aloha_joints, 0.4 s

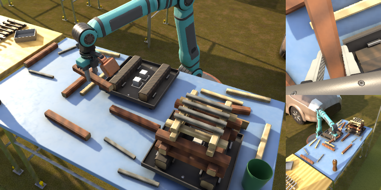R joints 29 11 87 0 81 -104, 683 -346 115, 0 -1 -100, -97 26 0, 32. Base. Camera 1428 260 849, -67 -30 -68, -41 91 -1
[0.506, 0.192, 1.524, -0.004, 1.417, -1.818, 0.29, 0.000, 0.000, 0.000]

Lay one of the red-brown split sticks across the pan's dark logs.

[0.396, 0.045, 1.679, 0.004, 1.413, -1.819, 0.00, 0.000, 0.000, 0.000]
